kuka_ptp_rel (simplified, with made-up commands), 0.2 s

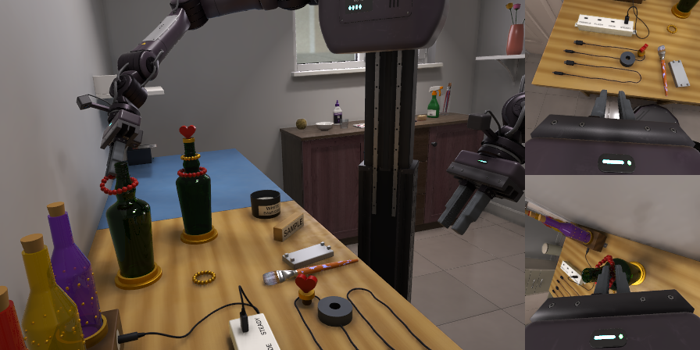R joints 64 81 -96 87 -17 10 -58, 553 -442 235, 62 28 -74, -21 -84 -50, 11. L joints 52 72 -101 112 -8 -12 -118, 429 201 164, 46 -44 -77, -70 -72 0, 20. Torso joints 930. Base. Camera 1090 211 429, -84 -46 -27, -47 88 -6

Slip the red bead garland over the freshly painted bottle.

R: PTP_REL {A1 -0.85, A2 -0.42, A3 -0.23, A4 -0.26, A5 1.17, A6 -0.54, A7 1.03}
R: GRIP(9.9)
